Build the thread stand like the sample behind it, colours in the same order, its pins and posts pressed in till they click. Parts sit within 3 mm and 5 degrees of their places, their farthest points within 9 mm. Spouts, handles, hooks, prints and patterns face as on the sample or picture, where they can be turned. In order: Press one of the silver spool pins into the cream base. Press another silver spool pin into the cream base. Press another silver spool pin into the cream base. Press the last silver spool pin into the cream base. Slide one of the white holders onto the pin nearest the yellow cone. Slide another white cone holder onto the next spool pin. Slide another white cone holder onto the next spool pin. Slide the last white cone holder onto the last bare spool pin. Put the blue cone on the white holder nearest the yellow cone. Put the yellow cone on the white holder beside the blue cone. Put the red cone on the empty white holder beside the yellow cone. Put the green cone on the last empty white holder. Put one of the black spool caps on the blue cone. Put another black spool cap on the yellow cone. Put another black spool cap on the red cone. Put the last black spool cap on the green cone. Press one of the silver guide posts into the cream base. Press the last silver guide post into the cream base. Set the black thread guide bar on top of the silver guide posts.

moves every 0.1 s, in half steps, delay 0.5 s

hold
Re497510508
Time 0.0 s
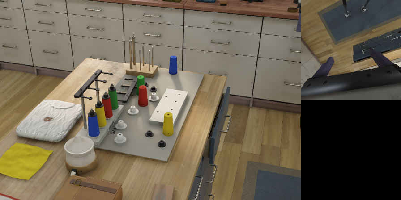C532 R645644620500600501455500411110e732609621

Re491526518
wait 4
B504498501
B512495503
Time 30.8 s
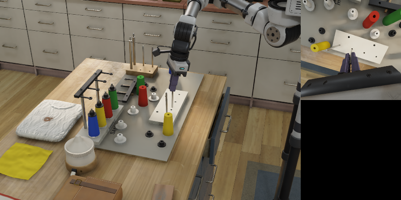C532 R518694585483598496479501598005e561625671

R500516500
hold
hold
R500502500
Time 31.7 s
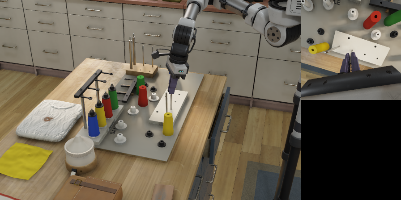C532 R518696585482598496479500598005e560626670

hold
hold
R494504498503502500500
R488510499
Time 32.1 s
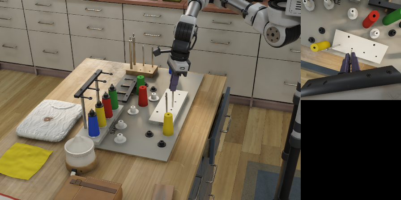C532 R520693585482598496479501598005e562624671

R488514499
R491514498
R494512498
R497512500
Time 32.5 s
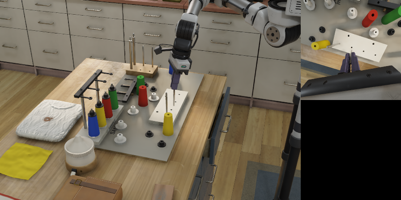C532 R520692586483598496480500598005e562623671

R500510500
R502510501
R500510500
R500510500
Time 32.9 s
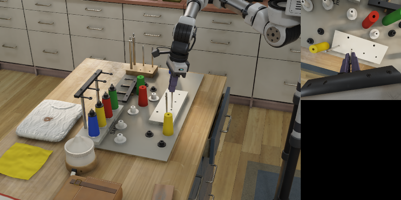C532 R518695585483598497480499598005e560625670

hold
hold
hold
R500514500
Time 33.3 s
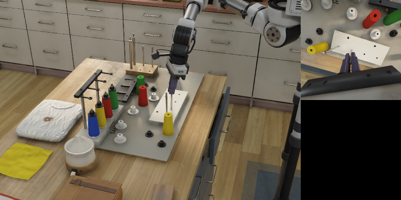C532 R518697585483598497480499598005e560625670

R500524500
R499534502
R499540502
R497554500
R499566502
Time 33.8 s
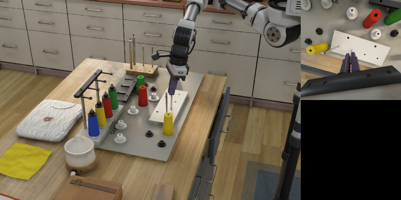C532 R518698585482598497480499598005e560626670

R500570503
R502572501
R502570501
R502566501
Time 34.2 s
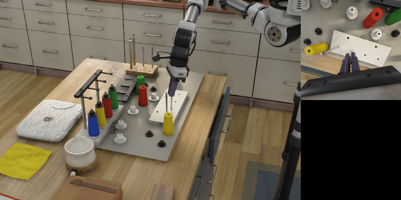C532 R517700585481598497480499598006e559627670

R502552501
R502540501
hold
hold
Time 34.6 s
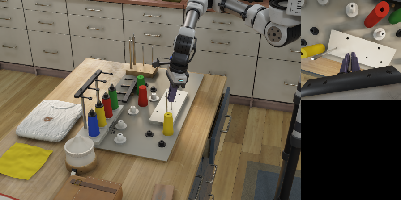C532 R517706585481598497480499598006e559630670

R502528501
R502518501
R504508501
R504498501
R504496501
hold
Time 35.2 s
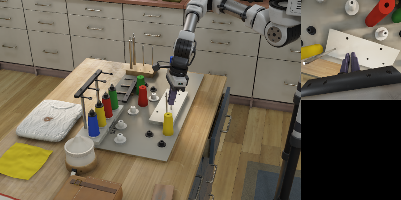C532 R517709585481598497480499598006e558632670

hold
R504496501501500498528
hold
hold
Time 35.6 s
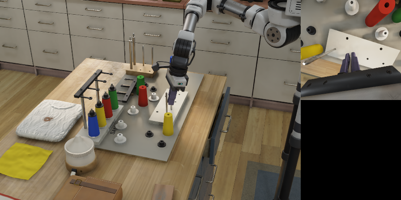C532 R517709585482598497480500598006e558632670

hold
hold
hold
hold
hold
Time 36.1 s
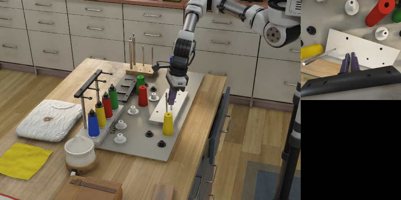C532 R517709585481598497480500598006e558631670

hold
hold
R500484500
R500462500
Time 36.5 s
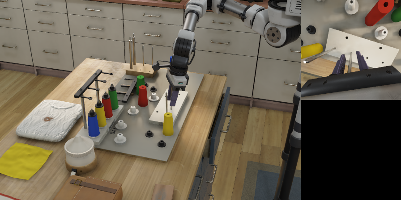C532 R518708585482598497480499598034e558631670

R500432500
R499408502
R495394509e522454507
R494394521e527462514
R491408538
R486424557500502500500
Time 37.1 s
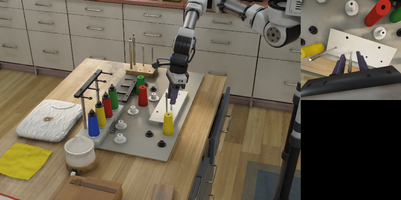C532 R518703585482598497480499598034e560627670

R484448573500510500500
R482470582500520500500
R478492594501524498500
R476506603501522498500
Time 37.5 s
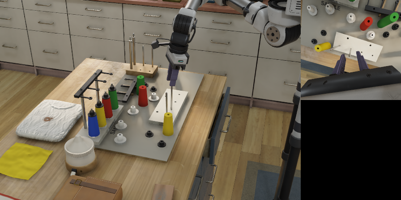C532 R517684587482598497480499598034e564620672

R477518609500520500500
R477524609500520500500
R477526609500520500500
R476526607502518501500
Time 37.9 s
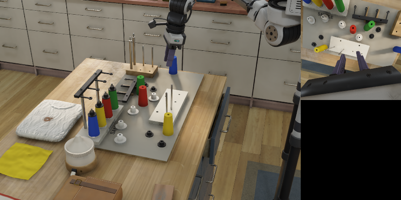C532 R515672602482598498487500599034e574616678

R478526607502518501500
R478524607500518500500
R477524609500518500500e528526516
R477524609502518501500
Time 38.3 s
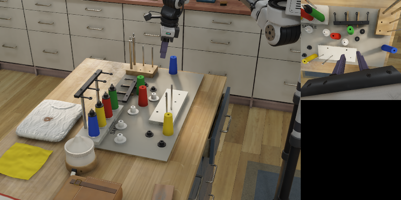C532 R510675627483599501504500600034e587620687

R477526606502518501500
R479522600500516500500
R484518576500512500500
R489512550502508501500
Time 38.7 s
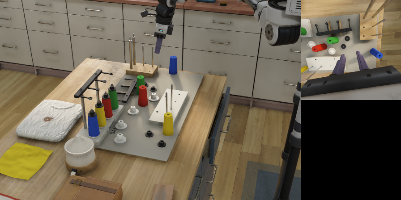C532 R506680646483598503516500599034e593624691

R495506524
hold
hold
R500498500
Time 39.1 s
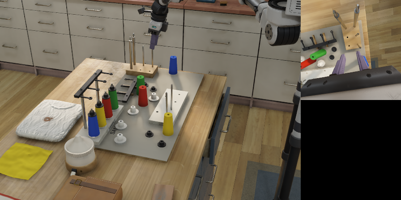C532 R501685668483599505528500596034e597628693

hold
hold
R500520500500502500500
R500540500
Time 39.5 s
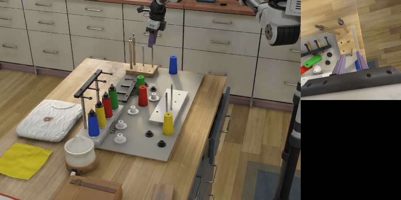C532 R500687675483598506531500595034e597629693

R500554500
R500554500
R500542500
R501528498
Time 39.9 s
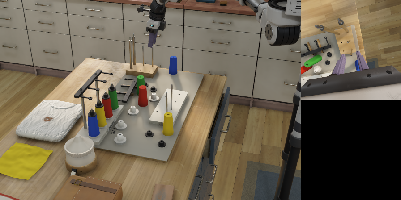C532 R500687675483598506531500595034e597629693

hold
R500504500
hold
R500500500500500500466
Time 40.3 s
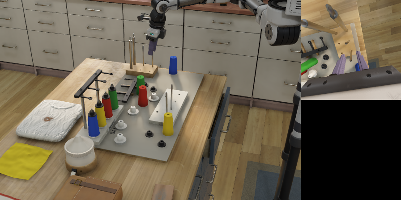C532 R500697676483598506532499595034e597634694

R500500500
hold
hold
hold
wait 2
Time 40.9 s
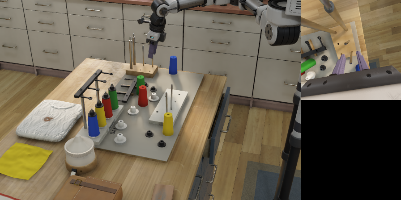C532 R500700675483598506532500595034e597636694

hold
hold
hold
R500484500
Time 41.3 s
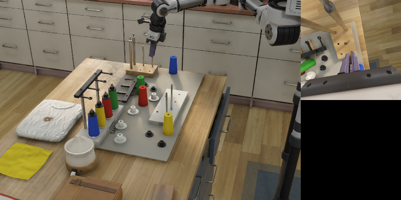C532 R500700675483598506532500595005e597636694

R500464500
R503438492
R506426482
R510440470500496497500
R513468460498490499500
R522492436500484500500
R529504416500480500500
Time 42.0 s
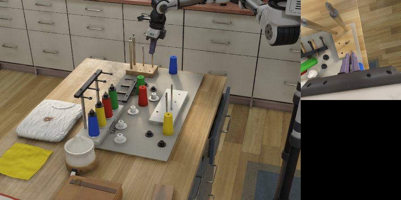C532 R500693675483598506532500595005e597632694

R534508403500480500500
R536510397498480499500e491504498
R538512395498478499500e479508494
R538512395498478499500
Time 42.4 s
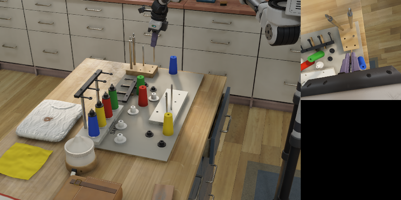C532 R503685666483598505526500597005e598627693

R538510395500478500500
R538510395500480500500
R535510396500480500500
R536510397498478499500
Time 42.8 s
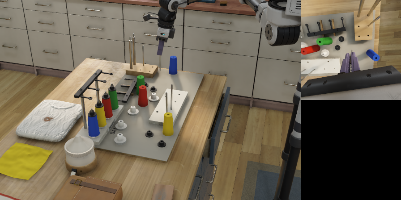C532 R510687645483598503511499599005e596628692

R535510398498478499500
R533510404498480499500
R526508427500486500500
R518506453500490500500
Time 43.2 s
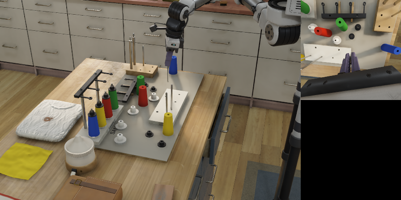C532 R517689626482598501498499600005e591627690

R510502477
hold
hold
hold
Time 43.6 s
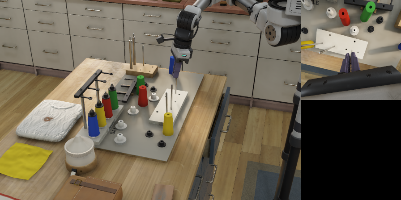C532 R523691605483598498483499599005e580626685

hold
R491506498
R485512496
R485514496
R490514497
R496512499
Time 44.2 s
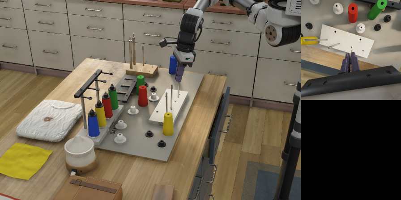C532 R525691601483598497480499598005e575626683

R498512499
R500510500
R500510500
R500510500
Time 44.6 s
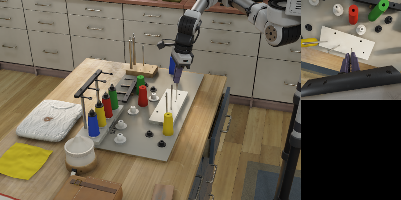C532 R523693600483599497480499598005e574627682

R500510500
hold
hold
hold
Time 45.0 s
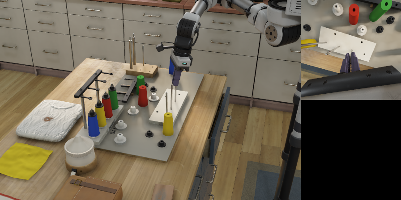C532 R522696600483598497480499598005e573628681

R500514500
R500524500
R499534502
R499542502
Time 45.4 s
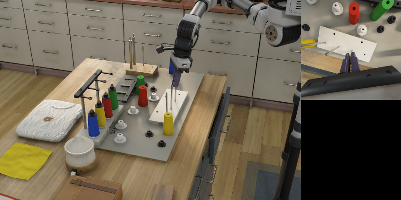C532 R522697600483598497480499598005e573629681

R497556500
R499568502
R500570500
R502566501
R502562501500500497500
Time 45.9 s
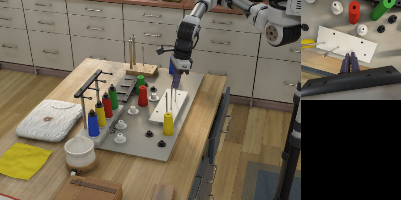C532 R522699600482598497480499598005e572630681

R502562501
R502556501
hold
hold
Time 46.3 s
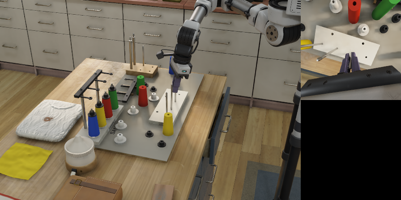C532 R522705600481598498480499598006e571633681

R502528501
R503518500
R504508501
R504498501
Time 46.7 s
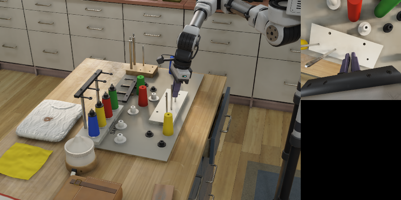C532 R522709600481598497480499598006e571635681

R504496501
hold
hold
R504496501500500497529
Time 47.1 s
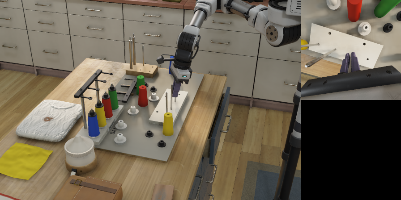C532 R522709600481598497480499598005e571635681

hold
hold
hold
hold
hold
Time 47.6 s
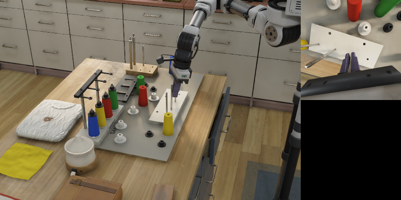C532 R522709600481598497480499598005e572635682

hold
hold
hold
hold
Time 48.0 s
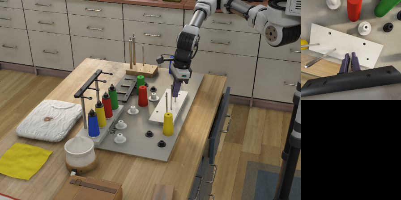C532 R522708600482598496480500598022e572635682

R500486500
R500466500
R499438502
R498416503
R493402512e519458502
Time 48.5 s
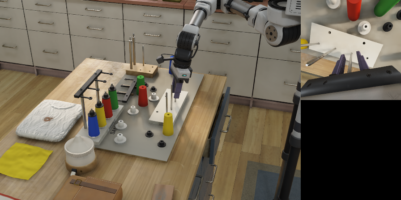C532 R522708600483598497480500598034e572635682

R489402521e525462507
R482416537e531470512
R477432550500502500500e535478514
R473454558500508500500e532488514
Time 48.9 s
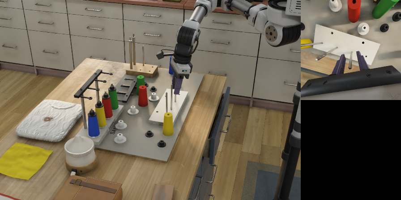C532 R522699600482598497480500598034e574628682

R474474561500516500500e529492512
R468490574500522500500e531502516
R460500588502524501500
R457510596502522501500
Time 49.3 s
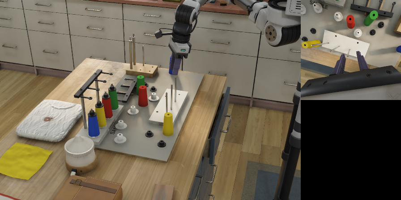C532 R520682604482598497480500598034e578623683

R459518597500520500500
R459522597500520500500
R459520597500518500500
R459520597502518501500
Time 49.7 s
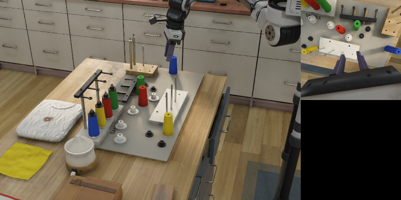C532 R515675618482598498490500599034e585621686

R459520597502518501500
R457522596502518501500
R458520594500518500500
R459520592500518500500
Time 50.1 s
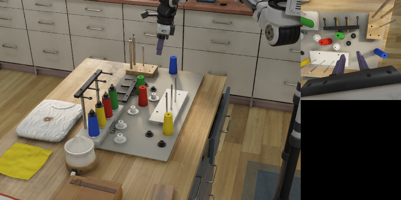C532 R505678641482598501507500600034e591625690

R463518588502518501500
R470514568503514500500
R482510544502508501500
R490504520502504501500
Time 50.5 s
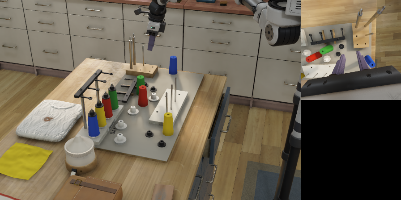C532 R498682658483598503518500598034e591628691

hold
R498500499500500500500
hold
hold
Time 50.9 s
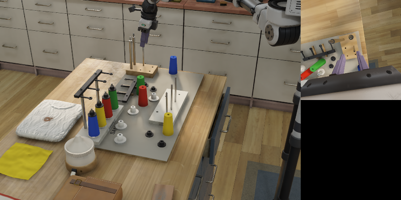C532 R490686677484599505531500595034e588631690

R501518498
R501538498
R500554500
R500554500
